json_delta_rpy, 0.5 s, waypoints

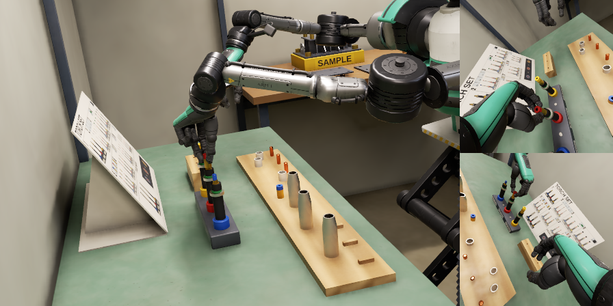R 531 -287 183, 0 0 -100, 85 52 0, 29, tips 15 25 124, 23 69 126, 6 69 125, -10 40 66, -21 39 59. L 650 4 142, 0 0 -100, -33 94 0, 7, tips 16 -36 123, 23 -59 125, 6 -56 125, -10 -43 56, -22 -42 51. Base. Camera 774 1107 519, -15 -93 -32, -97 20 -12

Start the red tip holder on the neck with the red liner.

{"right": {"position": {"x": -0.3, "y": -0.6, "z": -0.1}, "rotation": {"roll": 0.1, "pitch": 0.0, "yaw": 0.0}, "thumb": {"thumb_x": 0.1, "thumb_y": -0.2, "thumb_z": 0.0}, "index": {"index_x": -0.2, "index_y": 0.0, "index_z": 0.0}, "middle": {"middle_x": 0.0, "middle_y": 0.1, "middle_z": 0.0}, "ring": {"ring_x": -0.1, "ring_y": 0.2, "ring_z": 0.3}, "little": {"little_x": 0.2, "little_y": 0.0, "little_z": 0.0}}, "left": {"position": {"x": -0.4, "y": -0.8, "z": -0.3}, "rotation": {"roll": 0.2, "pitch": -0.2, "yaw": 0.9}, "grip": 0.13, "thumb": {"thumb_x": -0.1, "thumb_y": 2.9, "thumb_z": 0.5}, "index": {"index_x": 0.0, "index_y": -2.6, "index_z": 0.2}, "middle": {"middle_x": -0.1, "middle_y": -2.6, "middle_z": 0.2}, "ring": {"ring_x": -0.1, "ring_y": 0.7, "ring_z": 0.3}, "little": {"little_x": 0.6, "little_y": 0.6, "little_z": 0.2}}, "base": {"forward": -0.1, "left": 0.4, "turn_left": 0.0}}
